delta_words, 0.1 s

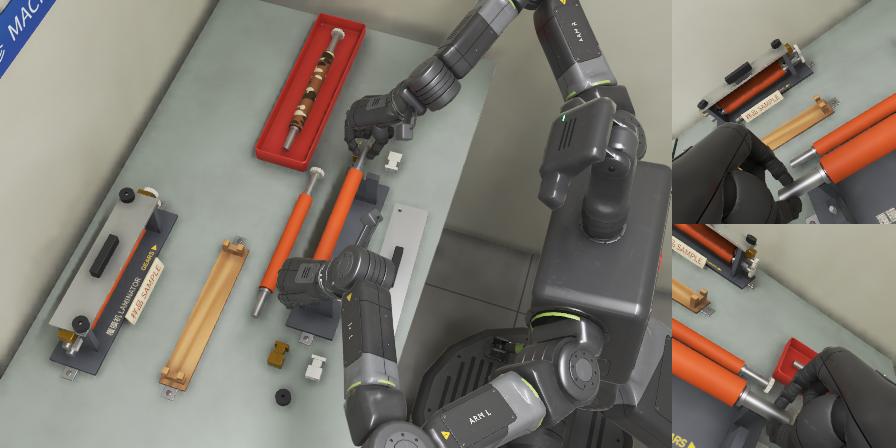R 64 1320 964, -4 99 -10, -94 0 33, 4, tips 15 33 124, 16 58 126, 7 45 62, -10 42 56, -22 42 51. L -36 1321 671, 3 99 10, 95 0 -33, 4, tips 15 -33 124, 16 -58 125, 7 -45 63, -10 -43 56, -22 -41 51. Base. Camera 1456, 1 85 52, 100 -1 0

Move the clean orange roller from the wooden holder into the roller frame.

R right 8 down 22 away 4 tipaway 0 close 4t502518493i502484493m500500500r500499501l500500500 L right 8 down 20 away 4 tipaway 0 close 4t502483495i503517493m500500500r500500500l501501500 B500500500
